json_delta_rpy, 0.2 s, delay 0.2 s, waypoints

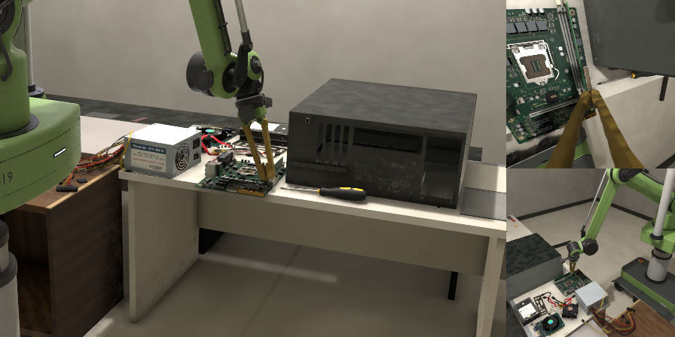R 312 697 39, 32 -9 -94, 95 2 32, 0. Camera 773 -882 607, -28 90 -32, 95 31 4

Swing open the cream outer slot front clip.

{"arm": {"position": {"x": 0.1, "y": -6.8, "z": -5.2}, "rotation": {"roll": 0.0, "pitch": 0.1, "yaw": 0.0}}}
